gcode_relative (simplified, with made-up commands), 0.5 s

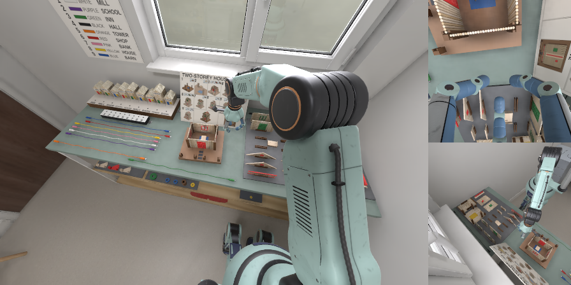R 529 230 891, 3 -3 -100, 85 -53 5, 36, tips 0 -26 146, 23 13 146, -23 13 146. Base. Camera 43 224 1478, 53 11 -84, 21 -98 0

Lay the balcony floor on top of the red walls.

G91 G1 X32.6 Y-127.6 Z0.1 A-0.2 B-3.5 C-8.8 S37.9
M100 (thumb) 0.0 -1.0 0.0
